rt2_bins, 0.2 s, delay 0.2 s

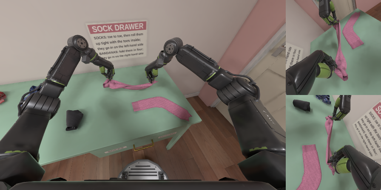R 557 -61 351, -7 -12 -99, 49 86 -14, 0, tips 13 50 120, 25 50 125, 3 57 125, -13 49 121, -27 51 110. L 578 212 353, -6 13 -99, -41 90 14, 0, tips 15 -54 119, 22 -55 125, 4 -52 124, -12 -50 122, -27 -51 109. Base. Head 0 48. Camera 104 -3 727, 67 0 -75, 0 -100 0

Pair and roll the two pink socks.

0 128 128 128 128 128 128 255 128 128 128 128 128 128 128 128 128 128 128 128 128 128 128 128 128 128 128 128 128 255 128 128 128 128 128 128 128 128 128 128 128 128 128 128 128 130 120 129 128 128
